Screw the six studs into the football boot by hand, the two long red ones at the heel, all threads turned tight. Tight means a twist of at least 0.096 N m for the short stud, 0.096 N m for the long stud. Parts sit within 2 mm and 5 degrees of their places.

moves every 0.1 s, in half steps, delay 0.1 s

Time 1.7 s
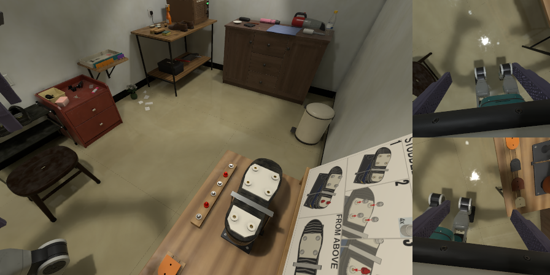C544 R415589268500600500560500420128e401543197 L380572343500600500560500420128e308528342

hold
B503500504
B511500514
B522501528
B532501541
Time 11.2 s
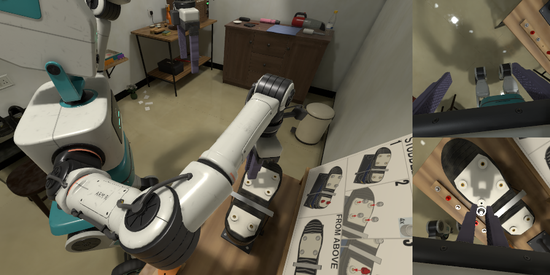C544 R533616329500600500512500401018e485565273 L484572419500600500536500407128e415528436

R500500500500500500500
hold
R500502500
R500506500
R500510500
R500510500
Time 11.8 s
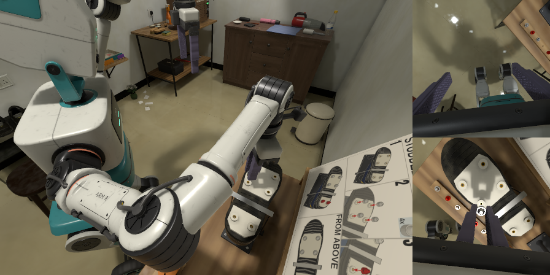C544 R533617329500600500512500401018e486566273 L484572419500600500536500407128e415528436

R500510500
R500512500
R500512500
R500512500
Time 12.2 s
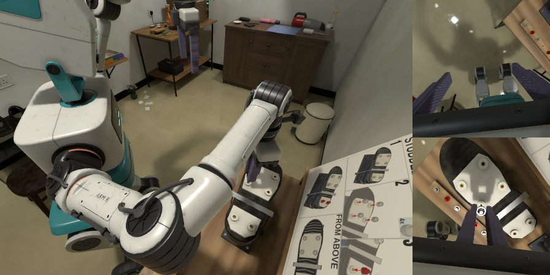C544 R533619329500600500512500401018e486567272 L484572419500600500536500407128e415528436

R500510500
R500510500
R500512500
R500512500
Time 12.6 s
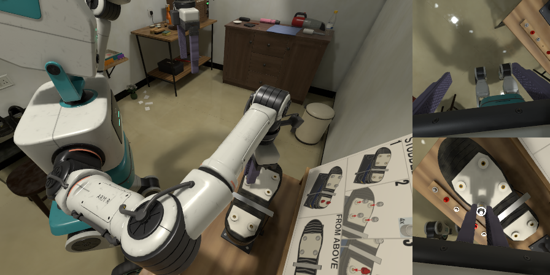C544 R533622329500600500512500401018e486568272 L484572419500600500536500407128e415528436

R500510500
R500510500
R500512500
R500512500e498498499
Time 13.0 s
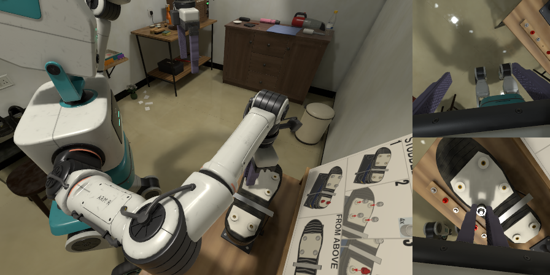C544 R533625329500600500512500401018e486569271 L484572419500600500536500407128e415528436

R500510500
R500510500
hold
R500500500
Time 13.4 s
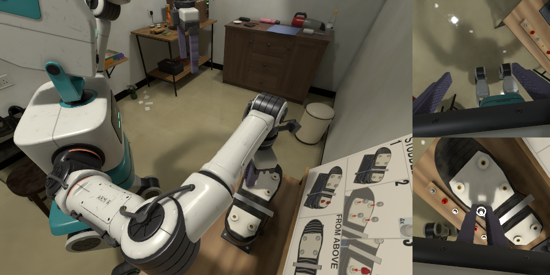C544 R533625329500600500512500401018e486569271 L484572419500600500536500407128e415528436

hold
hold
hold
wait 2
R500500500500520500500
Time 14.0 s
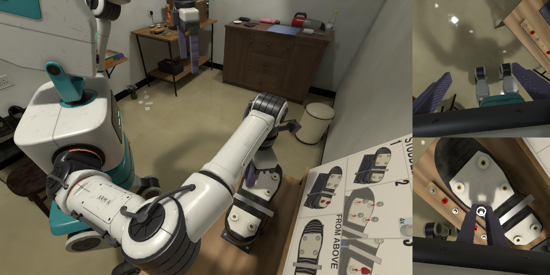C544 R533625329500600500512500401018e486569271 L484572419500600500536500407128e415528436

R500500500500546500500
R500500500500574500500
R500500500500596500500e496488503
R500500500499606502500
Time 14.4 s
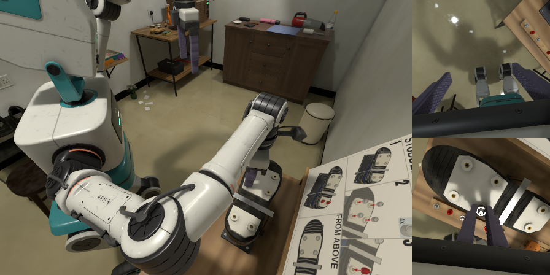C544 R533625329500600500460500408018e485567271 L484572419500600500536500407128e415528436

R500500500499608502500
R500500500500608500500e495488502
R500500500498608499500
R500500500498608499500
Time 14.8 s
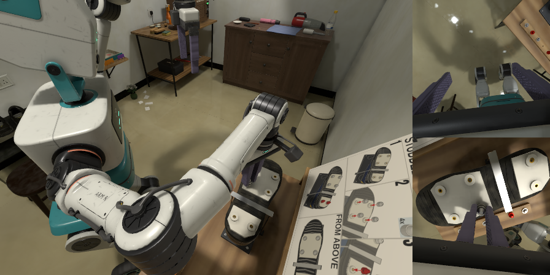C544 R533625329500600500405500468018e484565272 L484572419500600500536500407128e415528436

R500500500500608500500e495486502
R500500500500608500500
R500500500500608500500
R500500500500608500500e494486504
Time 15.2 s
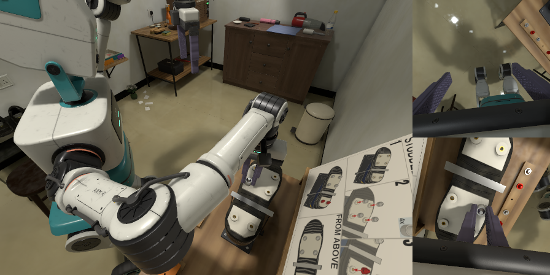C544 R533625329500600500413500549018e484562273 L484572419500600500536500407128e415528436

R500500500500610500500e497494501
R500500500500610500500
R500500500500608500500
R500500500500608500500e502504501
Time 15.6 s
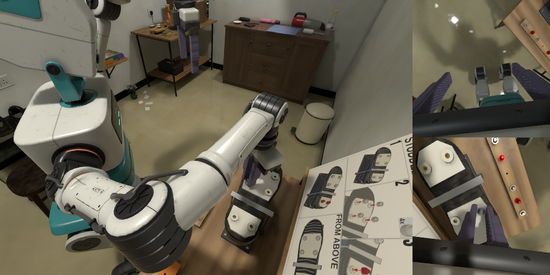C544 R533625329500600500478500598018e483561273 L484572419500600500536500407128e415528436

R500500500500608500500
R500500500500608500500
R500500500499610502500e502502501
R500500500499610502500
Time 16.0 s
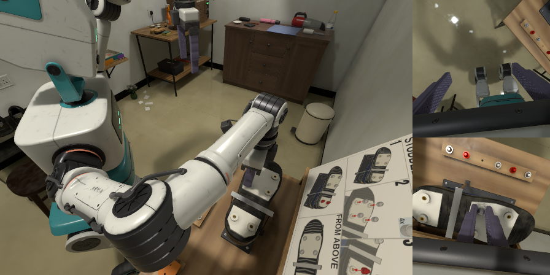C544 R533626329500600500566500575018e483561273 L484572419500600500536500407128e415528436

R500500500500608500500
R500500500498608499500e503502499
R500500500499604502500
R500500500500582500500
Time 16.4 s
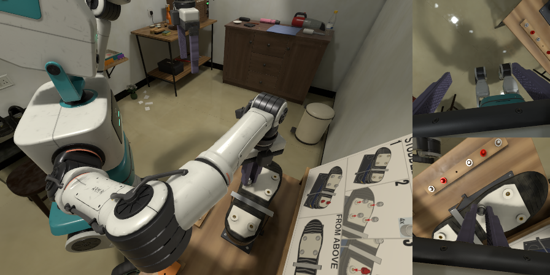C544 R533626329500600500599500513018e483561273 L484572419500600500536500407128e415528436

R500500500500558500510
R500500500500530500500
hold
hold
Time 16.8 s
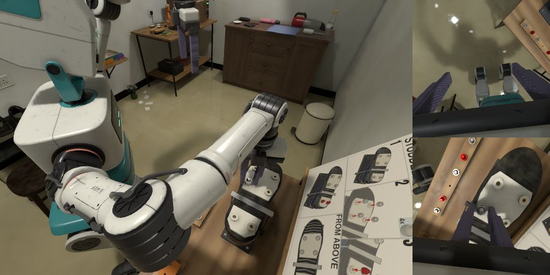C544 R533626329500600500599500486028e483561273 L484572419500600500536500407128e415528436

R500500500499494502500
R500500500500462500500
R500500500500426500500
R500500500500406500500
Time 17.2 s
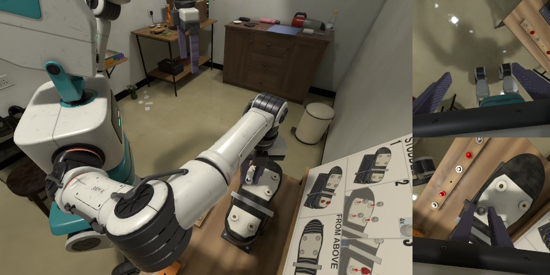C544 R533625329500600500597500524028e483562273 L484572419500600500536500407128e415528436

R500500500500396500500
R500500500500392500500e502510496
R500500500500392500500
R500500500500392500500
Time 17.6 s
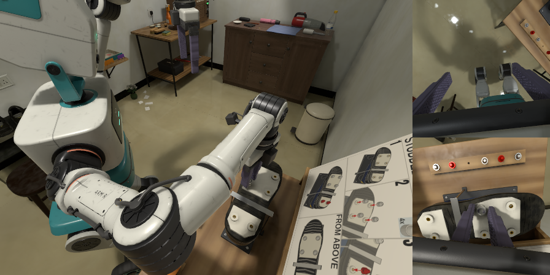C544 R533625329500600500548500588028e485565272 L484572419500600500536500407128e415528436

R500500500502392501500
R500500500502392501500e502508496
R501500498501392498500
R500500500501392498500
